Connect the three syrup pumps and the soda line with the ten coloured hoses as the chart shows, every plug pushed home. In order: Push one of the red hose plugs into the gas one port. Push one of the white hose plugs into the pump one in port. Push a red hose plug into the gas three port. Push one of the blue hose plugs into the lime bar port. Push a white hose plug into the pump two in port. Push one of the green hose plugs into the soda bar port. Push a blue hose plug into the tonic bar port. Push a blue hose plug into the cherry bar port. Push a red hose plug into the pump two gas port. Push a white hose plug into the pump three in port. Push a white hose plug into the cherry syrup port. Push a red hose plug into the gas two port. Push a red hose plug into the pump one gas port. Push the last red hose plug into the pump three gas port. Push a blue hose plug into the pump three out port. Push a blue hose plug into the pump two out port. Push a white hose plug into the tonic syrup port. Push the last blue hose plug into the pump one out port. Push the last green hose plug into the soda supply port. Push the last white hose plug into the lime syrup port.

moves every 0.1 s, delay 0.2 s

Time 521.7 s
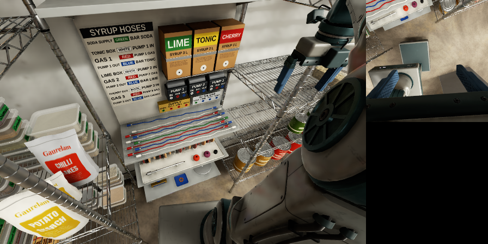C547 R580561335500600500600500508110e536518261 E495547

hold
B503500505
B509500518
B518501537
B526501555
R498500502 B532502567
B535502571
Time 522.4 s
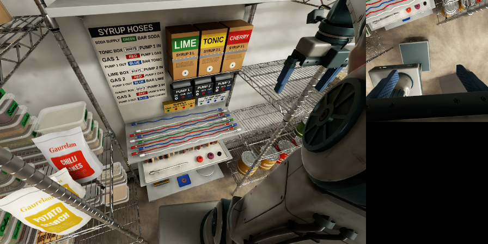C547 R580561335500600500600500508110e536518261 E495547

B534502571
B531502563
B525501551
B517501534
R501500499 B508500514
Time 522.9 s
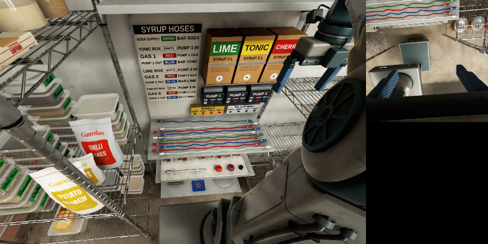C547 R579561335500600500600500508110e536518259 E495547

R502500498
hold
hold
hold
hold
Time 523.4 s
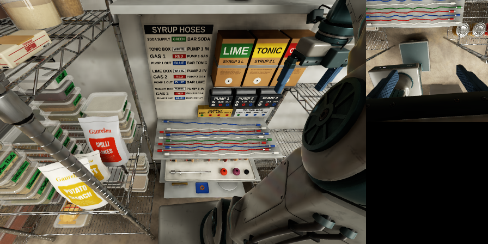C547 R580561335500600500600500508110e536518261 E495547

hold
R500501500
R500504500e500504500
R500509500e500509500
R500514500e500515500
R500518500e500519500
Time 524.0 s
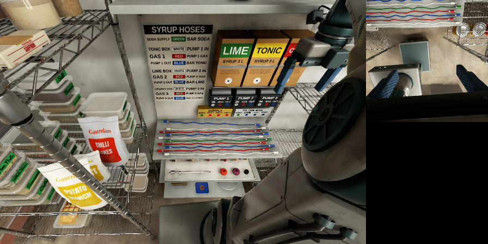C547 R580562335500600500600500508110e536518261 E495547

R500523500e500522500
R500527500e500523499
R500527500e500523499
R500524500e500523500
R500524500e500523500
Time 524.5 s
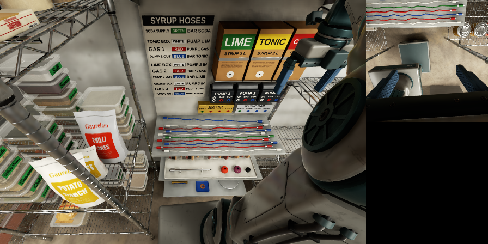C547 R580562335500600500600500508110e536518261 E495547

R500524500e500523500
R500522500e500523500
R500521500e500523500
R500523500e500523500
R500523500e500523500
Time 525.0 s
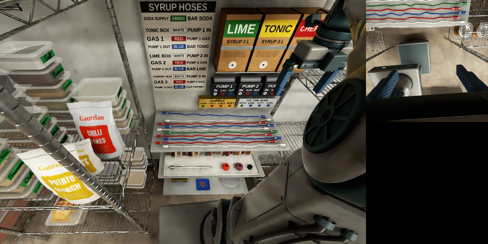C547 R580563335500600500600500508110e536518261 E495547

R500523500e500523500
R500522500e500523500
R500523500e500523500
R500523500e500523500
R500522500e500523500
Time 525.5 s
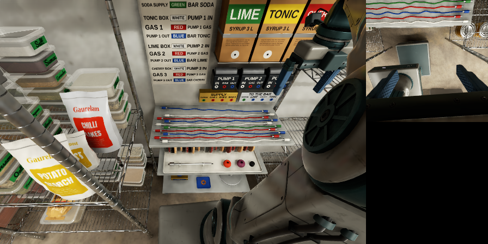C547 R580563335500600500600500508110e536518261 E495547

R500522500e500523500
R500522500e500523500
R500524500e500523500
R500523500e500523500
R500523499e500523500
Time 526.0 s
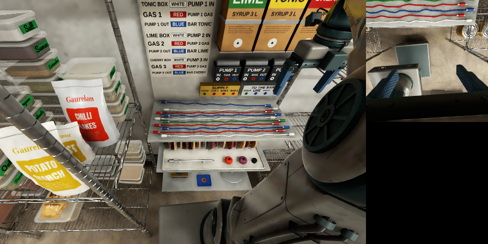C547 R580563335500600500600500508110e536518261 E495547

R500523500e500523500
R500523500e500523500
R500522500e500523500
R500521500e500523500
R500518500e500523501
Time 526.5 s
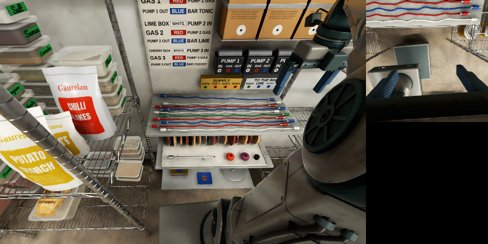C547 R580563335500600500600500508110e536518261 E495547

R500514500e500519501
R500508500e500512501
hold
hold
hold
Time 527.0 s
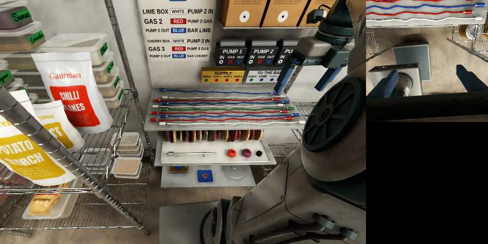C547 R580561335500600500600500508110e536518261 E495547

E490493
E467477
E440458
E426448
E435454
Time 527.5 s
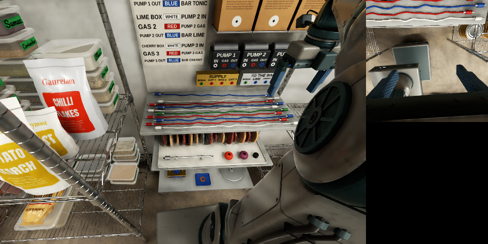C546 R576562337500600500599500511110e535518262 E493546

hold
hold
hold
hold
hold
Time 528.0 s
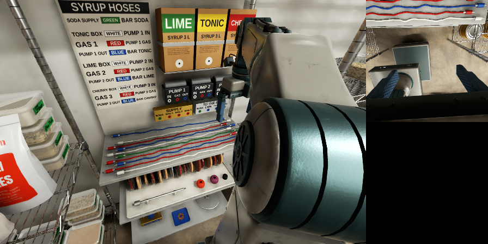C535 R542566352500600500592500538110e524523268 E477534

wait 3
R501500500500499499500
R502499499501499497500
R503497498502498495500
R504494497503497493500
R506493498504495491500e507501487
R508491499505495489500e510502485
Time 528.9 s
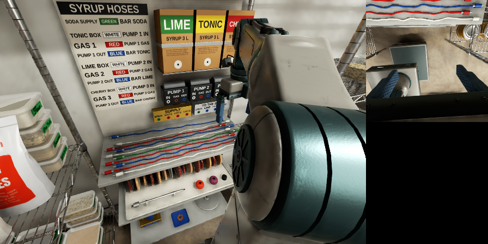C534 R542566352503600501591497540110e524523267 E477534

R510489499507494487500e513502483
R511487500508493486500e514503482
R512485502509492486500e517504482
R514483505510491485500e521505483
R514481508511490484500e525506484
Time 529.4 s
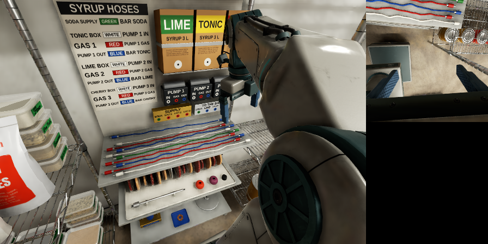C534 R546561351522597512584475548110e529524259 E477534

R514479511512489485500e529507486
R514478514513489485500e532509489
R512478518514488486500e535510493
R510479520515488487500e538512496
R509484521516491493500e542514499
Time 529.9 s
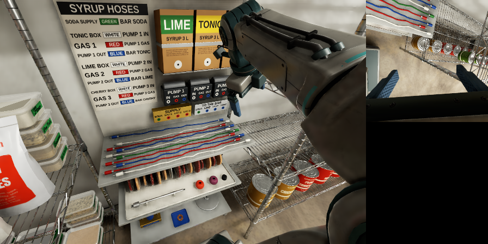C534 R553553355540586532568449553110e541527252 E477534

R509497520519498506500e549519501
R508512520520504521500e555525504
R506525521518507531500e558530508
R501532524514507533500e556532515
R495536525510507532500e551532520
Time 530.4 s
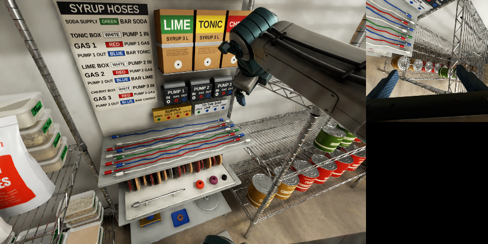C534 R558548366538569561561432539110e563536252 E477534

R490537525507506531500e545532524
R487536523504505529500e538532525
R484534521502504526500e532530526
R483531518500503522500e526526525
R483526515500502518500e520522522
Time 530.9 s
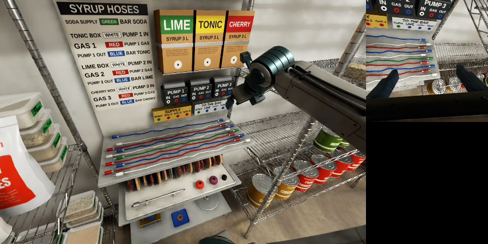C534 R556564377510570570591465522110e587551262 E477534

R486521511499502514500e515518518
R489515508499501510500e510513513
R493508504499501506500e505507508
hold
R499501500500500500500
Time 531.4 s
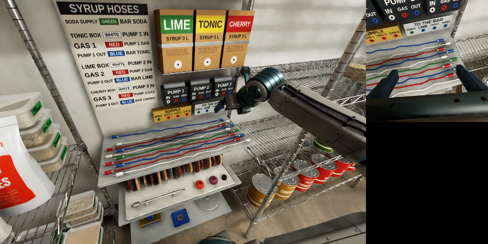C534 R548577385491571570599497517110e597561272 E477534

hold
hold
R501504506500504500460
R502508513500509500460
R503513520500515500460
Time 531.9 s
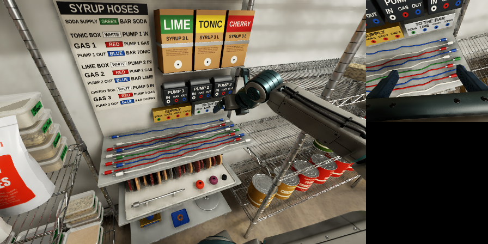C534 R547579386488571570599500516110e597562273 E477534

R504516524500518500460e476473512
R505518526500520500462e473472517
R504518527501520500500e470473521
R504518526501520500500e468474524
R504518526500520500500e467478528
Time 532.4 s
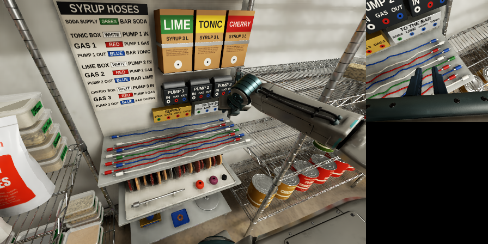C534 R548586395506571570600500492018e588552278 E477534

R505518526500520500500e468482531
R505517525500520500500e469487534
R504516525501520500500e473493537
R504517525501520500500
R504518526500520500500
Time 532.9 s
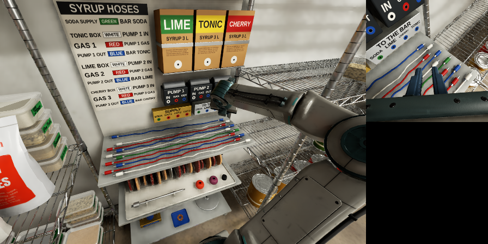C534 R551595408529571564591500458018e572542292 E477534

R505519526500520500500
R506521526500519500500
R507523525500519500500
R508522523500517500500
R507521520500515500500
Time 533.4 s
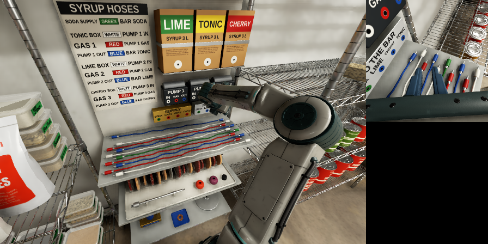C534 R553604421549571551572500430018e563545314 E477534

R507517515500511500500
R505513510500508500500
R503507505
hold
hold
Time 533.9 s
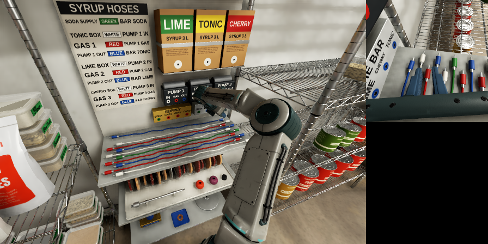C534 R557614430560571537553500415018e559555330 E477534

hold
hold
R501511501500503500500
R501521503500507500500
R501525504500507500500
R500517502500506500500
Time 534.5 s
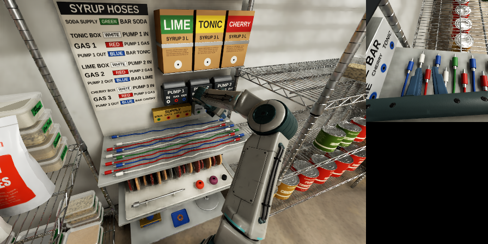C534 R557617431561571535550500414018e559556332 E477534

R501509500
hold
hold
hold
hold
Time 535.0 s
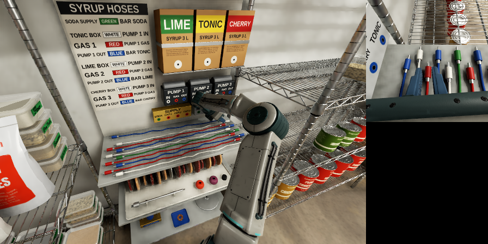C534 R558623432563571531544500410018e558560337 E477534

R503509501500499500500
R505518503500498500500
R506521504500497500500
R504516503
R503510501500498500500
R502506501
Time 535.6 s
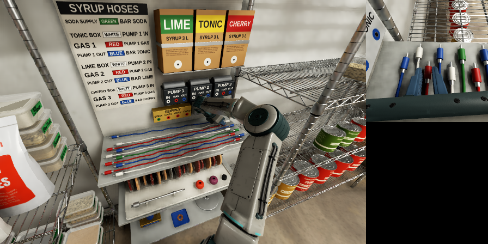C534 R559629433562571533547500412018e560562337 E477534

R501502501
hold
hold
R500500499500500500482
hold
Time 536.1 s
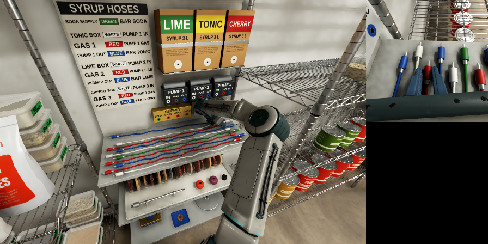C534 R560631433562571534548500412018e561564338 E477534

R500500500
hold
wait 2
R501486497
R501470495501499499500
R499452492502496498500
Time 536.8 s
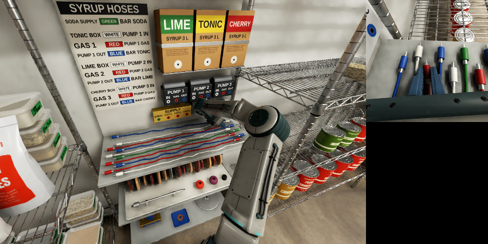C534 R560631433562571534548500412013e561564338 E477534

R495444492502492496500
R492439492503488495500
R490438492504485494500
R486440491504483494500
R480443490505482494500
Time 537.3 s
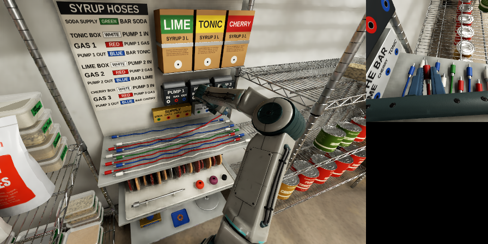C534 R558606430561566544559500419013e560552327 E477534

R470453489504481496500
R463464488503480497500
R454477488502479498500
R449487487502479499500
R444494486501478500500
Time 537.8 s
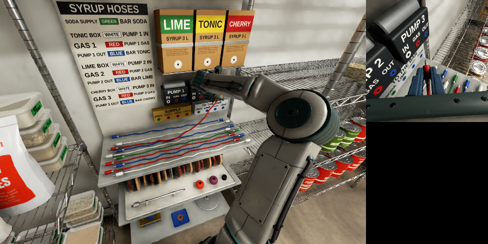C534 R545582424547558566581499442013e557539309 E477534

R443498485500478500500
R442500485499479500500
R442502485499479500500
R443506486499479500500e508504502
R447512487498478500500e511508508
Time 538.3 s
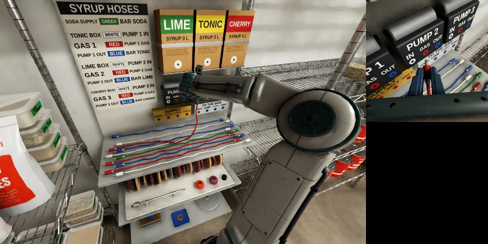C534 R517580417521557579597499475013e556535300 E477534

R452523489497479501500e513511514
R458533490495479500500e513513519
R466546492493481500500e514517525
R475554496492483499500e514521529
R483553498493486499500
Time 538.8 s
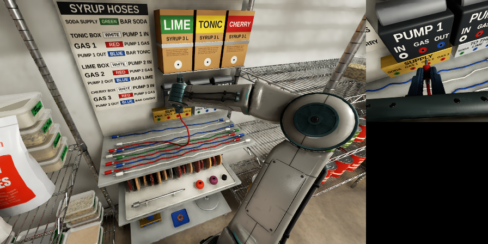C534 R492590411491561578599499511013e560539305 E477534

R488546498494488498500
R492534498495491498500
R495524499496494499500
R498512500
hold
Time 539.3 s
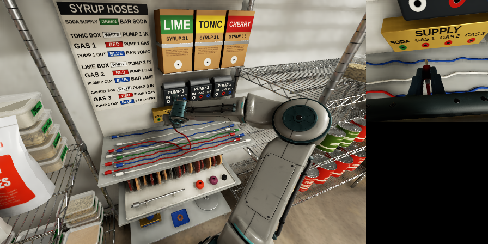C534 R485613410477570568595499532013e565548317 E477534

R500500500
hold
hold
R499500510
R497500520
R495500524
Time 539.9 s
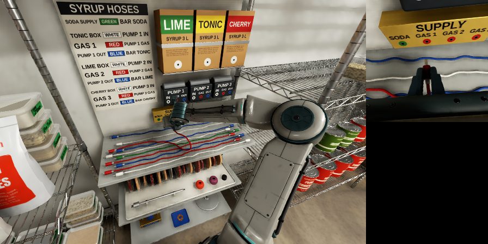C534 R484615410476571567594500533013e565549319 E477534

R494499519
R495499514
R496500511
R497500510
R497499509
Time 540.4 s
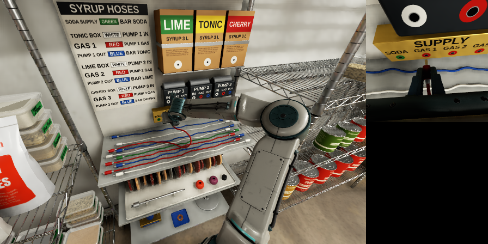C534 R482615419476571567594500533013e563553326 E477534

R497500509
R496499509
R496499510
R497499510
R497499510
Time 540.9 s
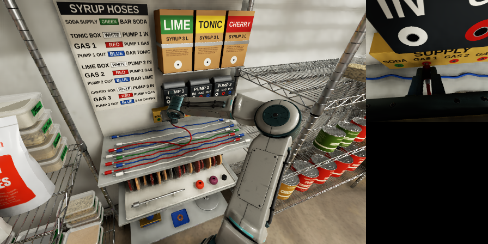C534 R481615423477571566594500533013e561555329 E477534

R498499508
hold
hold
R500500503
R501500499
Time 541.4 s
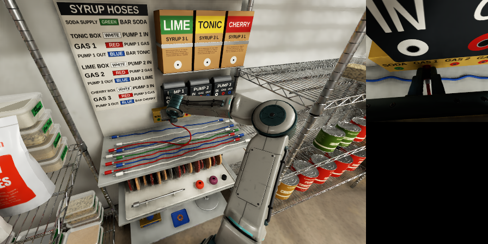C534 R480615425477572565594500533013e560556331 E477534

R501500498
R501500498
hold
hold
R500500500500500500515
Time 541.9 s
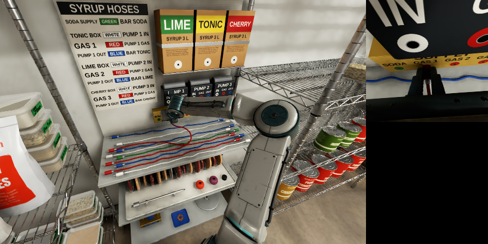C534 R481615424476571567594500533013e561555329 E477534

R500500501500500500511
hold
hold
hold
hold
hold
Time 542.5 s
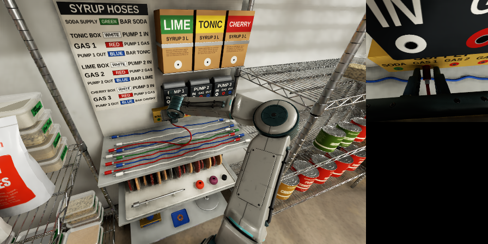C534 R481615424476571567594500533024e560555330 E477534

R503491490e505497492
R508482481
R520475473500503500500
R532476472500507500494
R545481475500511500500
R553487480500514500500
R557493485499516500500e513488462
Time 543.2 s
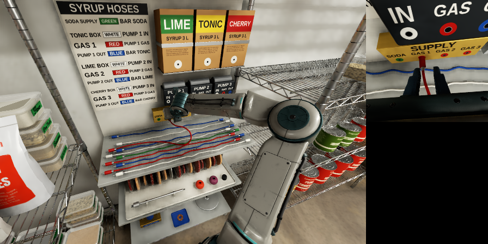C534 R488607415479570568596500529019e565549318 E477534

R558494488499517500500e511491467
R559495495499518500500e508494473
R559497502500518500500e504495480
R558500510500519500500e501497490
R557502517500519500500e499499500
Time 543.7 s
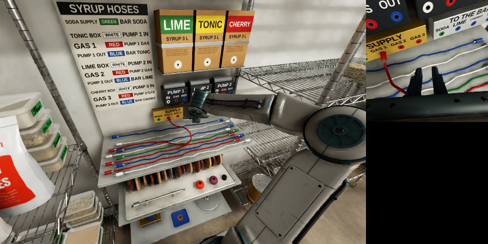C534 R512602408496571571600500506018e571543300 E477534

R555504523500519499500e498502510
R552505527500518499500e498506517
R551507528500518500500e499509522
R550508529500518500500e500512525
R549510530501518500500e501515529
